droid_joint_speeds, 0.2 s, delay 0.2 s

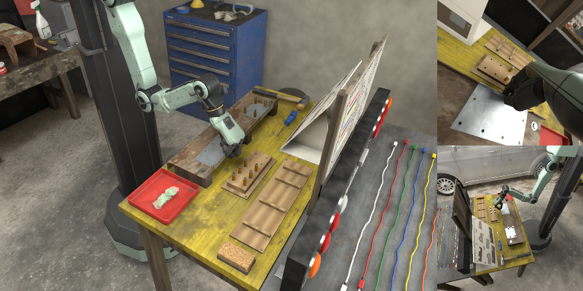R joints -14 7 116 1 -98 -2, 525 133 885, -20 -6 -98, 94 27 -21, 0, tips 19 48 148, 32 62 150, 8 65 149, -13 52 67. Torso joints 665. Base. Camera 1221 -414 1628, -63 46 -63, 60 80 -1

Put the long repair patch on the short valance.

[0.00, -0.02, 0.03, 0.00, -0.01, 0.00, 1.00, 0.000, 0.000, 0.000, 0.000, 0.000, 0.000, 0.000, 0.000, 0.000, 0.000, 0.000, 0.000, 0.000, 0.000, 0.000, 0.00]
